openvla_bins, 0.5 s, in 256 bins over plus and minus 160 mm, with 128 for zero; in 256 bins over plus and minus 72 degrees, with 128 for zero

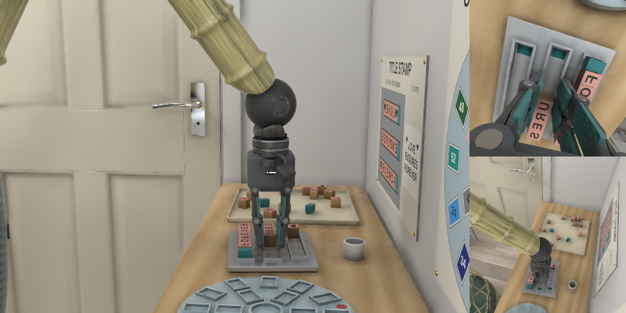R 63 137 944, 1 98 19, -100 1 1, 24. Camera 1150, -1 -98 -18

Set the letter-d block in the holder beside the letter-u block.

128 121 127 128 128 128 69
